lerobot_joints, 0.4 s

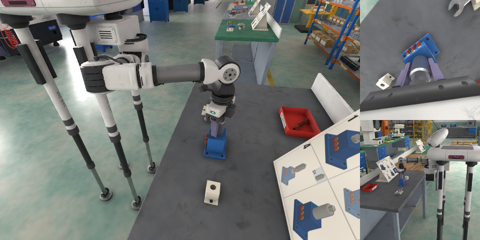R joints 86 102 -86 105 -77 90 44, 650 -261 94, 0 0 -100, 42 91 0, 43. Torso joints 599. Base. Camera 636 -769 520, -19 77 -61, 97 22 -3
{"j1.pos": 86.1, "j2.pos": 102.3, "j3.pos": -86.5, "j4.pos": 105.0, "j5.pos": -77.1, "j6.pos": 90.1, "j7.pos": 44.4, "grip.pos": 39, "t1.pos": 599.5, "forward.pos": 0.0, "left.pos": 0.0, "turn_left.pos": 0.0}

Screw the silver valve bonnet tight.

{"j1.pos": 86.2, "j2.pos": 102.5, "j3.pos": -86.7, "j4.pos": 105.0, "j5.pos": -76.9, "j6.pos": 89.8, "j7.pos": 47.3, "grip.pos": 26, "t1.pos": 599.5, "forward.pos": 0.0, "left.pos": -0.1, "turn_left.pos": 0.0}
